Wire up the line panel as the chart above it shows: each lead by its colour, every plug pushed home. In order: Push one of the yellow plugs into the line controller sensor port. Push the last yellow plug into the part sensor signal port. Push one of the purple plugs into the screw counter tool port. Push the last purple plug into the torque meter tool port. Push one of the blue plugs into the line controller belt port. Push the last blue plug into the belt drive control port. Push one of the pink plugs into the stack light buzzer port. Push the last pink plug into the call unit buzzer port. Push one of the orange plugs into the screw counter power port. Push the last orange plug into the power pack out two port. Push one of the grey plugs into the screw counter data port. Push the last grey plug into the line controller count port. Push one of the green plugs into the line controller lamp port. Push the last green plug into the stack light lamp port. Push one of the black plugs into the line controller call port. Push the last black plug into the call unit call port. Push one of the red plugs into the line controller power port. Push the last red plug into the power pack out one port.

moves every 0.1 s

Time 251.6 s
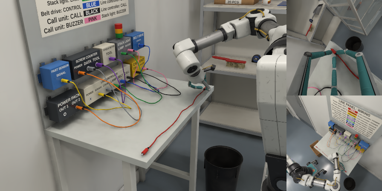C524 R574633580539564566467577445018t500485699i513508699m486508699e624552558

R504505511
R504510509
R503512505
R501511502
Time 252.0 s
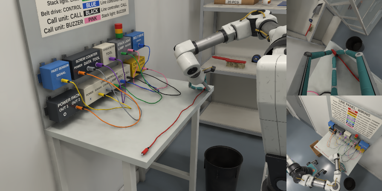C524 R575637584539564566467577445018t500485699i513508699m486508699e625553558

R500507500
Ri500501501
hold
Rm499504501
Ri500504501
Ri500505502m499505502
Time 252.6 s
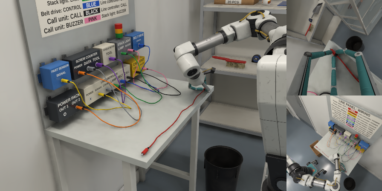C524 R574638584539564566467577445016t500485699i513505699m487505698e625554558

Rt500491500i481493493m518492493
hold
Ri487495494m514494494
Rt500498500i490500497m512500496
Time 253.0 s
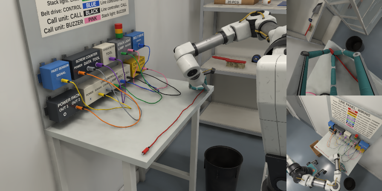C524 R575639584539564566467577445013t500476699i507500696m493500696e625554558

hold
hold
hold
hold
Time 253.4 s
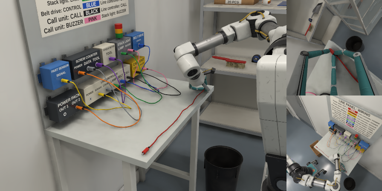C524 R575638584539564566467577445014t500476699i508502697m493501696e625554558

hold
hold
R500492499
R499484499
R495475498500498500500
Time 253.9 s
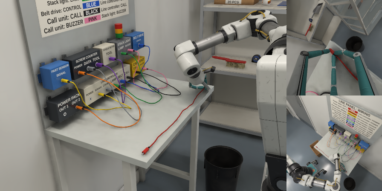C524 R574636584539564566468577444014t500476699i508502697m493501696e625553558

R489468497500496500500e503487499
R480462495500493500500e497484499
R472457492500490500500e493482499
R464456485500486500500e488482499
